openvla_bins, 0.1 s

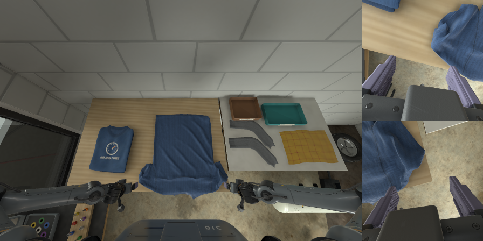R 327 407 778, 2 32 95, 100 7 -5, 91. L -329 407 777, -2 32 95, 100 -7 5, 91. Base. Head 0 69. Camera 1013, 0 -36 -93

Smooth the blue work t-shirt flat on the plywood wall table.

130 127 128 125 125 125 254 125 127 128 124 130 132 254 128 128 128 128 128
